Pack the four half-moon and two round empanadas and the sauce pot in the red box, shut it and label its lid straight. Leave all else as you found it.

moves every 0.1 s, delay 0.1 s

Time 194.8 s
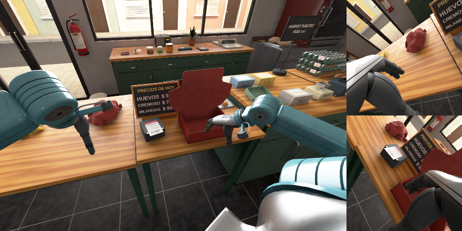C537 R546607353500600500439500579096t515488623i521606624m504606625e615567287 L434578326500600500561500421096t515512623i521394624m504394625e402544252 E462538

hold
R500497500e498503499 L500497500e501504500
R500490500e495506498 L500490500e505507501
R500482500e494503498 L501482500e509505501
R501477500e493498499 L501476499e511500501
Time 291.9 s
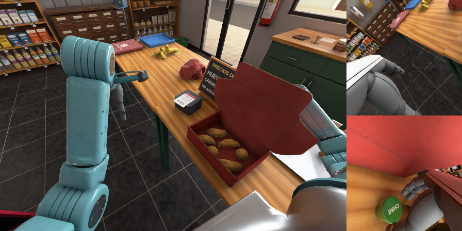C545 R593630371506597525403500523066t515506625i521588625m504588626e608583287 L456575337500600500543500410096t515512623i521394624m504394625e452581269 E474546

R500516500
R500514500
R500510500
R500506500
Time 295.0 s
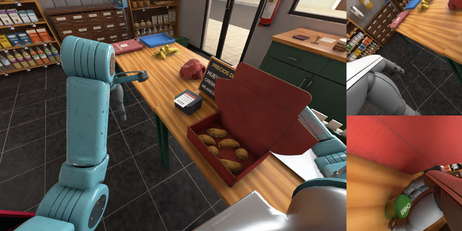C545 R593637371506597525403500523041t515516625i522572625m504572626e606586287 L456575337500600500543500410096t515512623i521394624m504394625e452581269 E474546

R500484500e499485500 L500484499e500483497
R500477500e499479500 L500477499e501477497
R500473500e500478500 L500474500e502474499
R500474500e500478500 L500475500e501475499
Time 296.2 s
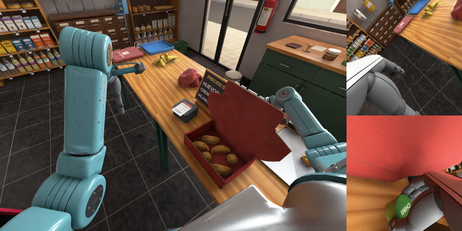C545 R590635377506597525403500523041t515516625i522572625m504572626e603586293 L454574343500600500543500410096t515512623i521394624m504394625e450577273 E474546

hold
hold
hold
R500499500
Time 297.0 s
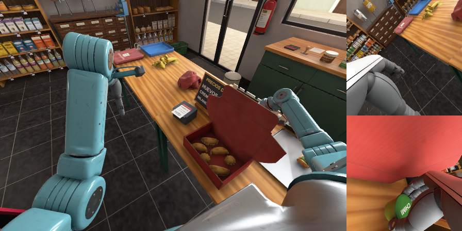C545 R590637377506597525403500523041t515516624i522572625m504572626e602586293 L454576344500600500543500410096t515512623i521394624m504394625e450578272 E474546

R516498473500501502500
R521498464500501502500
R524498458500501502500
R526497455501502502500
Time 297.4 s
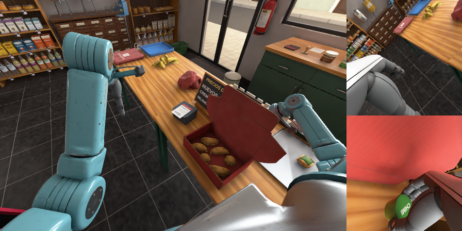C545 R596637366504597525403498524041t515516624i522572625m504572626e607587282 L454576344500600500543500410096t515512623i521394624m504394625e450578272 E474546

R526497453501502503500
R526498452
R525499452500501502500
R523500452500502502500
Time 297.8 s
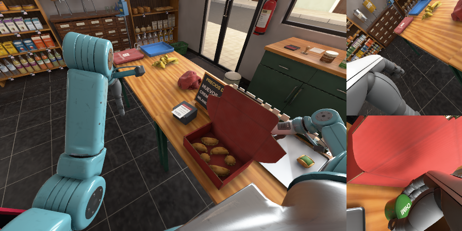C545 R607635346502596527404494526041t515516624i522572625m504572626e610589263 L454576344500600500543500410096t515512623i521394624m504394625e450578272 E474546

R521500451500502502500
R518501450501501501500
R513502448501501501500
R504502450500502500500
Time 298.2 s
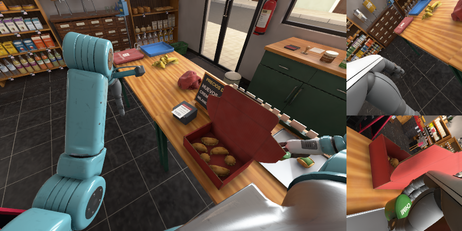C545 R616635325500596528405491529041t515516624i522572625m504572626e609588246 L454576344500600500543500410096t515512623i521394624m504394625e450578272 E474546

R492501455500504499500
R479500464499506499500
R467499475499508498500
R457500488498509498500
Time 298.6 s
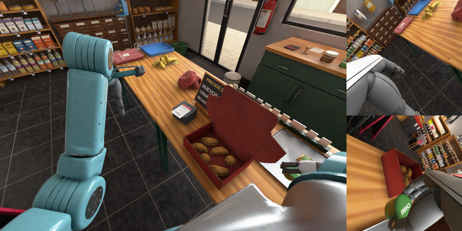C545 R613636305502596528406492534041t516516624i522572625m504572626e600588227 L454576344500600500543500410096t515512623i521394624m504394625e450578272 E474546

R451501501498511498500
R449502513498512498500
R451503523499512499500
R454504529499512500500e486516510
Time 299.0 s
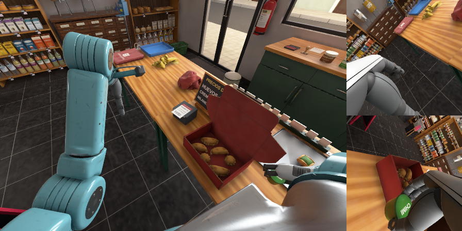C545 R594636305511596525413497549041t516516624i522572625m504572626e588592218 L454576344500600500543500410096t515512623i521394624m504394625e450578272 E474546

R456505532499512500500e500510515
R458505534499512499500e509509521
R459505536500512499500e509512528
R461505536500511500500e505514534
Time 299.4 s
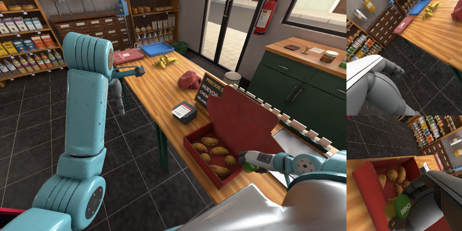C545 R575639318516597520423499564041t516516624i522572625m504572626e586597224 L454576344500600500543500410096t515512623i521394624m504394625e450578272 E474546

R465505534500510500500e494518536
R470504529499509500500e491517533
R477503522500507500500e493512526
R486502514500505500500
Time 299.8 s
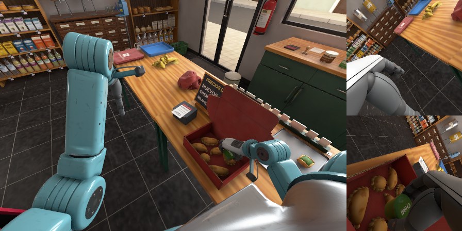C545 R560641332520597517434500575041t516516624i522572625m504572626e585605239 L454576344500600500543500410096t515512623i521394624m504394625e450578272 E474546

R494501506
hold
hold
hold
hold
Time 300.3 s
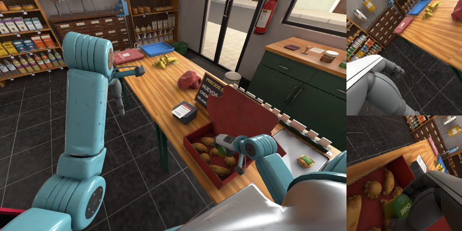C545 R556641336520597516437500578041t516516624i522572625m504572626e583607244 L454576344500600500543500410096t515512623i521394624m504394625e450578272 E474546

R501511500500498500500
R501524500500496500500t501511499i499493499m501495498
R501532500500496500500
R500534500
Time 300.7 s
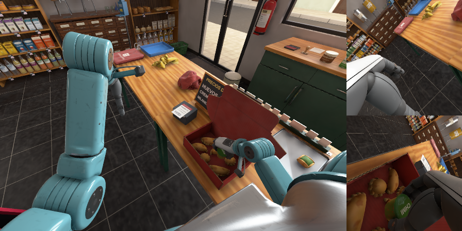C545 R556648336520597517434500576041t516515624i521572625m504572625e584606243 L454576344500600500543500410096t515512623i521394624m504394625e450578272 E474546

R500533500
R500530500
R499522500
R500514500
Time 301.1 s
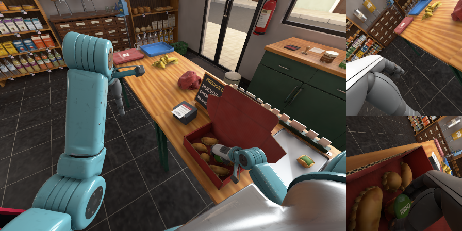C545 R556662336520597517434500575041t516515624i521572626m505571625e582607243 L454576344500600500543500410096t515512623i521394624m504394625e450578272 E474546

R500507499
R500502499
hold
hold
Rt500509499i499495499m500497499 L498501500500502501500t500498501i500502501m500503500
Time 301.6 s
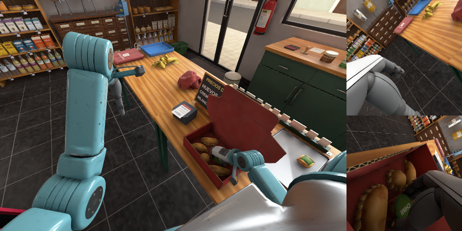C545 R556664336520597517434500575041t516515624i521572625m505571625e582607243 L454576344500600500543500410096t515512623i521394624m504394625e450578272 E474546

Rt500503500i500498500m500499500 L497503499501505501500t500492501i500508501m500508500e490504498
Rt500499500i500501500m500501500 L496505498501508502500t500489501i500511501m500512500e482507496
Rt500499500i500501500m500501500 L495507498501511503500t500487500i500512500m500512500e478507495
Rt500498500i500502500m500502500 L494508498502513503500t500488500i500511500m500512500e475508494
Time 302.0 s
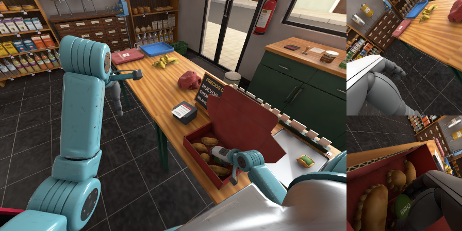C545 R556664336520597517434500575043t516514625i521573626m505572625e582607243 L453577343498600501537502407087t515504624i521403626m504402625e446580271 E474546

Rt500498500i500502500m500502500 L493509498502514503500t500488500i500511500m500512500e473509492
Rt500495500i500507500m500507500 L493509497502514503500t500486500i500512500m500512500e473508491
R500498500t500494500i500510500m500511500 L493509497503515503500t500488500i500511500m500512500e472507490
R499492500t500497500 L493509496503515503500t500496500i500502500m500501500e471506489
